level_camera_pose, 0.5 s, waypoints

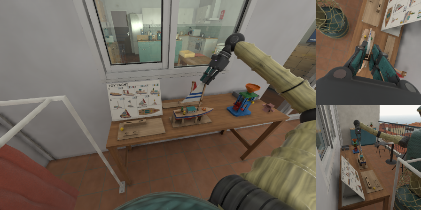R 300 279 626, -46 88 -9, -19 1 98, 16. Camera 620, 0 60 80, 100 1 0
R575570407454588491481501598016

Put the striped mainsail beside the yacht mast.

R574573406454588491481501598000
